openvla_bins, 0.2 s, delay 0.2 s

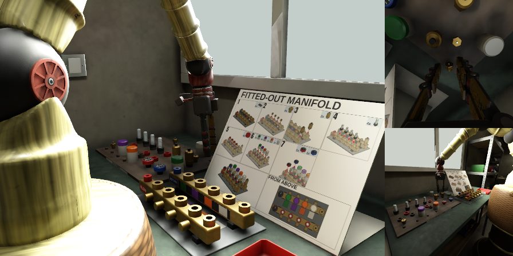R 53 69 1032, 11 97 20, 23 -22 95, 34. Base. Camera 1215, -3 -97 -22

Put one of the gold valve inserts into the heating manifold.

128 133 129 128 128 128 66 128 128 128
